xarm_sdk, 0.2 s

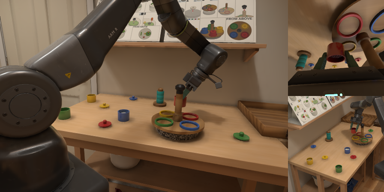R 638 -53 970, -17 50 -85, -94 -33 0, 54. Base. Camera -36 -376 1168, 76 60 -25, 62 -78 3
arm.set_servo_cartesian([637.9, -52.8, 970.3, -179.8, 32.2, -70.6])
arm.set_gripper_position(420)
base.move(0.0, 0.0, 0.0)

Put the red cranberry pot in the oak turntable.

arm.set_servo_cartesian([624.3, -93.9, 966.4, -179.9, 32.3, -64.2])
arm.set_gripper_position(327)
base.move(0.1, -0.2, 0.0)
